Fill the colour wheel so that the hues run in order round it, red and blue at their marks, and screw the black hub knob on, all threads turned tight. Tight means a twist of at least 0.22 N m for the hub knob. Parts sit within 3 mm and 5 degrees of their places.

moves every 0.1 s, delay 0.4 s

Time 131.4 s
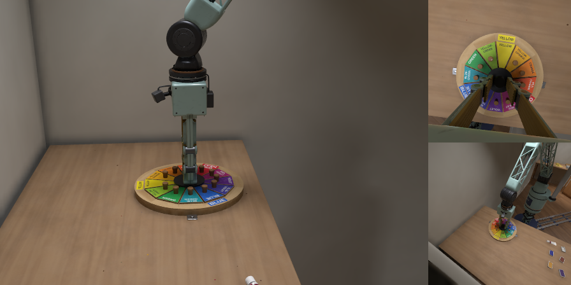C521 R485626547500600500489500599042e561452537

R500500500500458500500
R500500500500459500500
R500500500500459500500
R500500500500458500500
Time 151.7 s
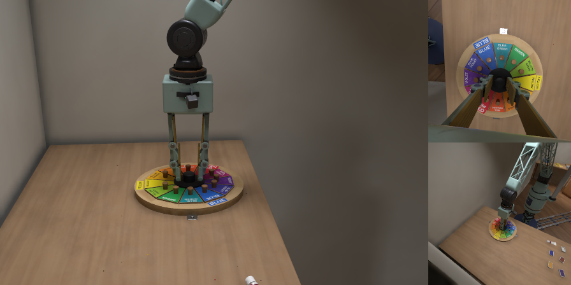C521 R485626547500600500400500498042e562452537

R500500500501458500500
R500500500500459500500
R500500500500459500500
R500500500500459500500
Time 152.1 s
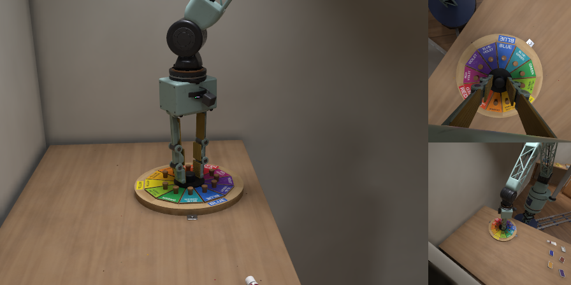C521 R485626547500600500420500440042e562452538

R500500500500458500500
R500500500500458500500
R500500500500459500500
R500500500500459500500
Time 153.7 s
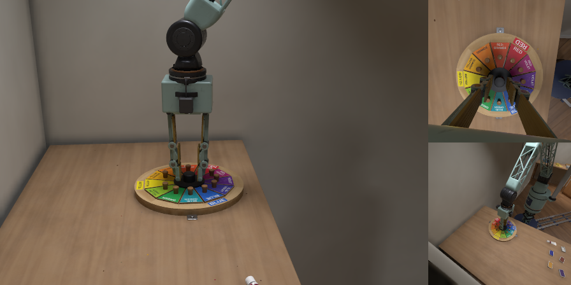C521 R485626547500600500600500504042e561452537

R500500500500466501500
R500500500500474500500
R500500500500484500500
R500500500500492500500
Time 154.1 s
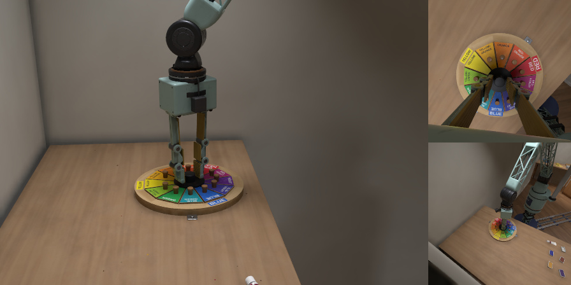C521 R485626547500600500580500561042e561452537

hold
hold
R500500500500500500460
R500500500500500500460
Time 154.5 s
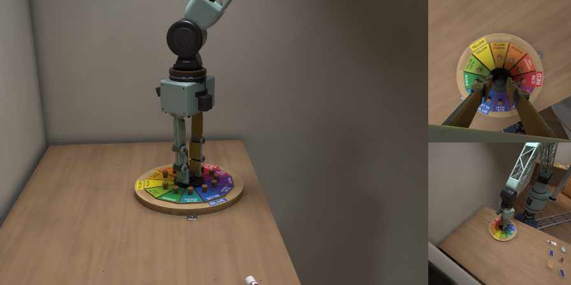C521 R485626547500600500555500584042e562452537

R500500500500500500460
R500500500500500500461
hold
hold
R499500500500503500500
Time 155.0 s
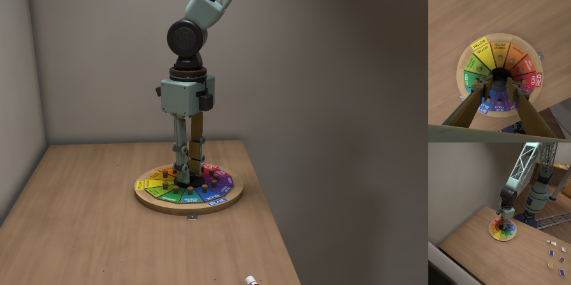C521 R485626547500600500554500584039e562452537

R499500500500517500500
R499500500500532500500
R500500500500540500500
R500500500500542500500
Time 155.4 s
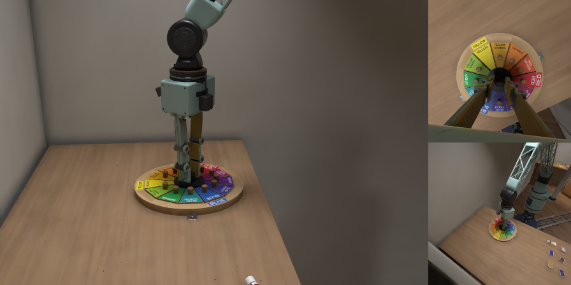C521 R485626547500600500554500584030e562452537

R500500500500542500500
R500500500500542500500
R500500500500541500500
R500500500500541500500
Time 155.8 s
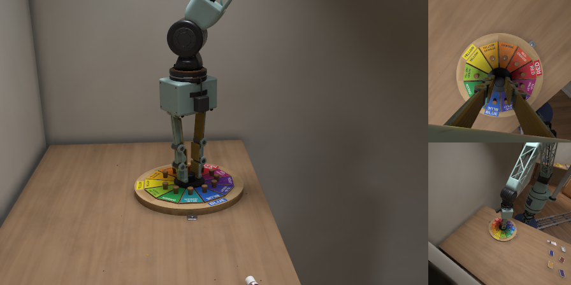C521 R485626547500600500582500558030e562452537

R500500501500541500500
R501500501500541500500
R501499501500541500500
R501499500500541500500
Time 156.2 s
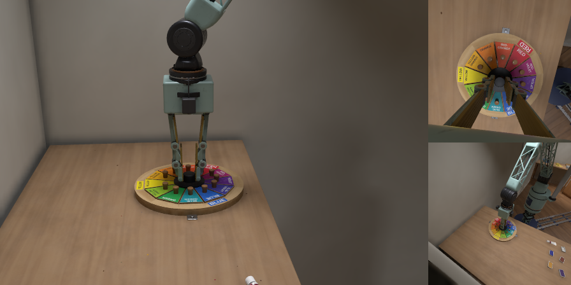C521 R485626547500600500600500499030e562452537

R501499500500542500500
R501499500500542500500
R501499500500541500500
R501499500500541500500
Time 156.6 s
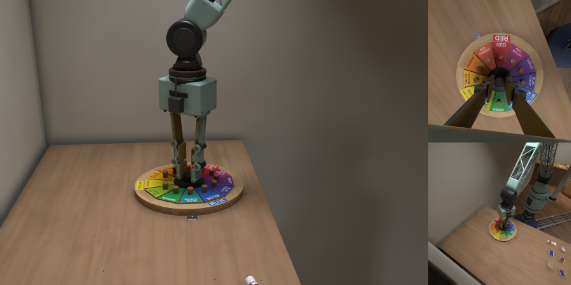C521 R485626547500600500586500449030e561452537

R501499500500541500500
R502499500500541500500
R502499500500541500500
R502499500500542500500
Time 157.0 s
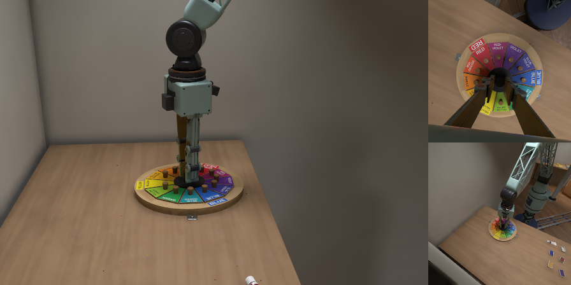C521 R485626547500600500540500409030e561452537

R501499499499542500500
R501499499499541500500
R501499499500541500500
R501499499500541501500
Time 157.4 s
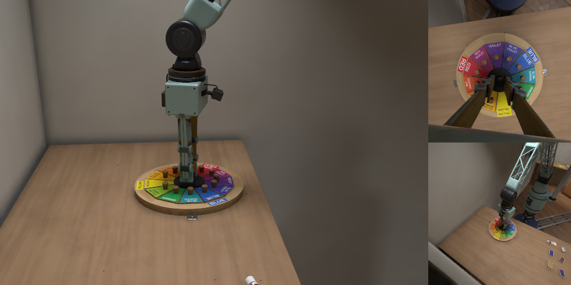C521 R485626547500600500481500402030e561452537

R501499499500541501500
R501499499499541500500
R501499499499541500500
R501499499499541501500
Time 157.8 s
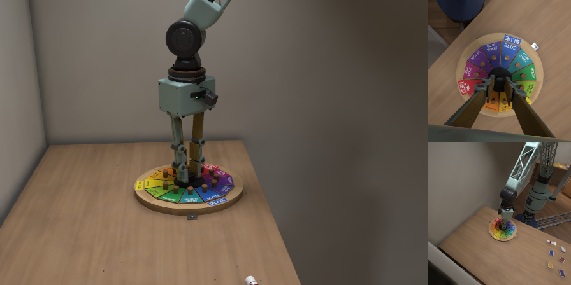C521 R485626548500600500423500437030e561452537

R501499499500542501500
R500499499500541501500
R500499499500539501500
R500499499500537501500
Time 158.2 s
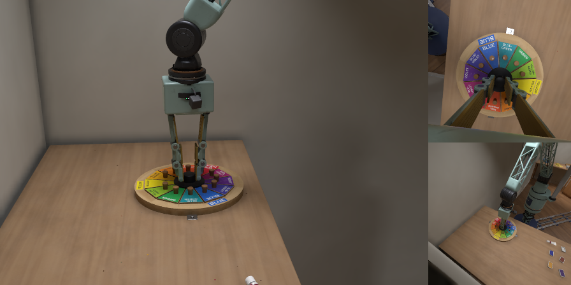C521 R485626548500600500400500492030e561452537

R500499499500534501500
R500499499500530500500
R501499499500525500500
R501499500500519500500
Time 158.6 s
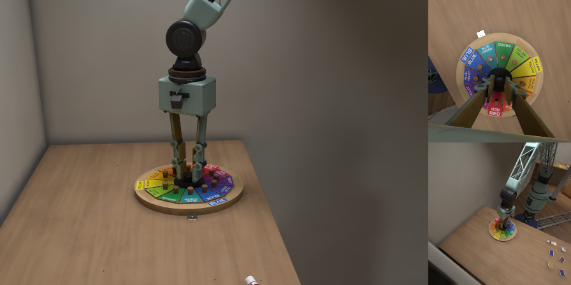C521 R485626548500600500413500549030e561452537

R501499500500510500500
R501499500500504500500
hold
hold
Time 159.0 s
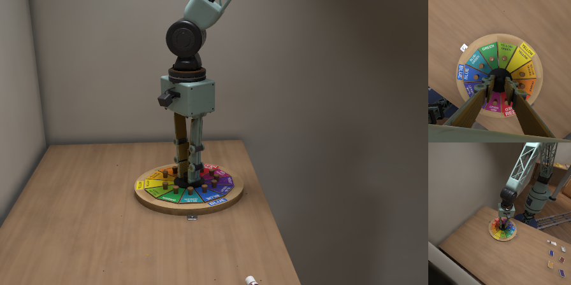C521 R485626547500600500441500581031e561452537

R501499500500512500500
R501499500500522500500
R501499500500518500500
hold
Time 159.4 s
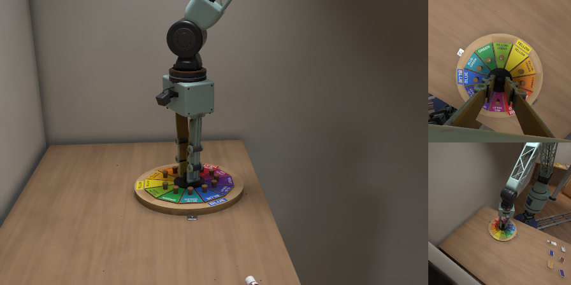C521 R485626547500600500448499585030e561452537

hold
R500499499500502500522
hold
hold
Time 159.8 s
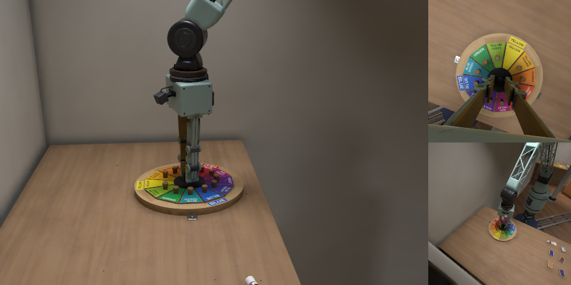C521 R485626547499600500465499594030e562452537

hold
hold
hold
R500499501500501500518
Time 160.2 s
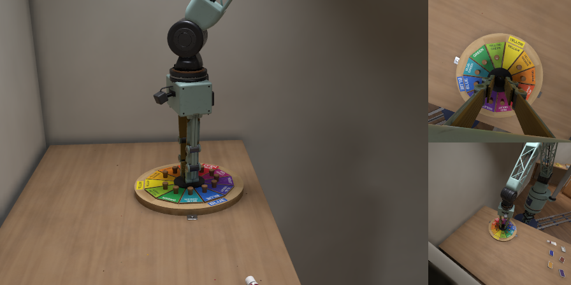C521 R485626547499600500466499594031e562452537

R500493501
R500484500
R501472499
R503463499
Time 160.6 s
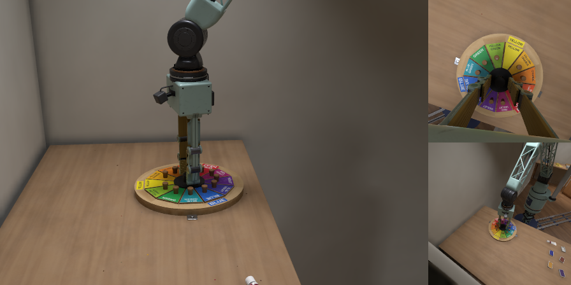C521 R485626547499600500467499594052e562452537

R511457499
R519455498
R528455497
R533459496
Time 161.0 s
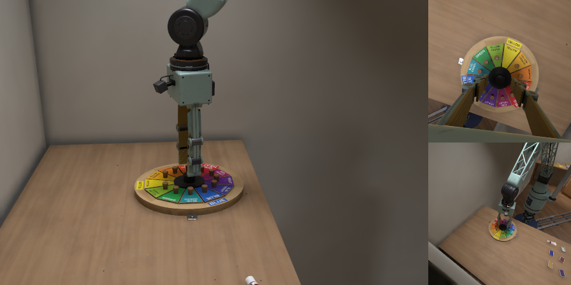C521 R485618547499600500468499595070e565448537

R531468496
R524479497
R513490499
hold
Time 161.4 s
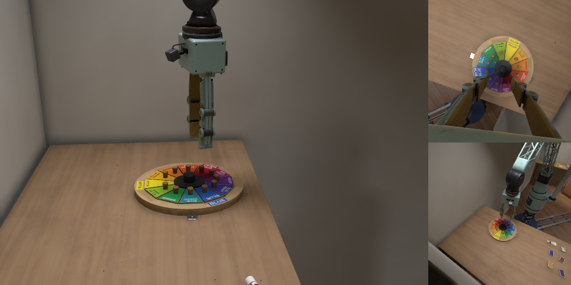C521 R492601546498600501468499595070e579435535

hold
hold
hold
hold
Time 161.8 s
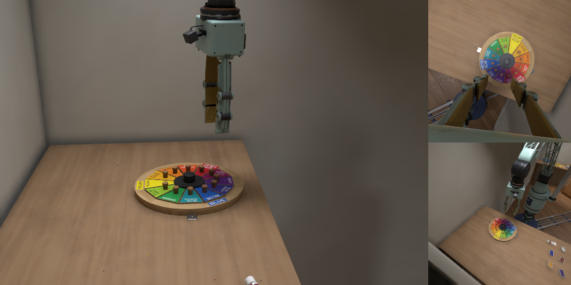C521 R502590545498600501468499595070e591427533

R500501500
hold
hold
hold
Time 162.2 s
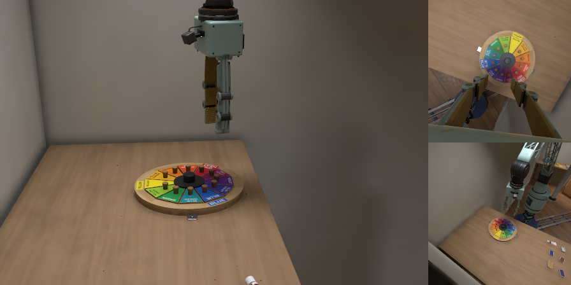C521 R502591545499600500468499595070e590427534

hold
hold
hold
hold
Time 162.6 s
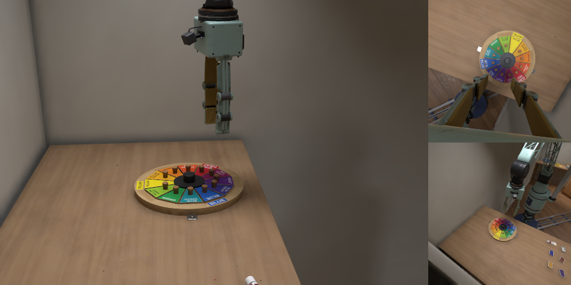C521 R502591545499600500468499595070e590427534

hold
hold
hold
hold
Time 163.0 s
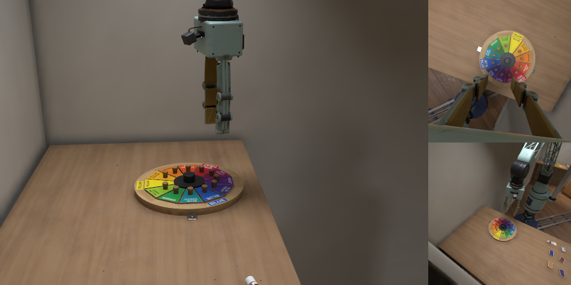C521 R502591545499600500468499595070e590427534

hold
hold
hold
hold
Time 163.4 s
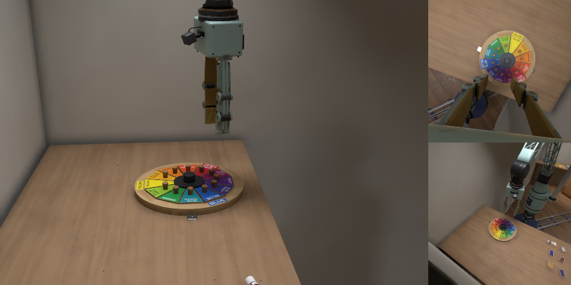C521 R502591545499600500468499595070e590427534

done
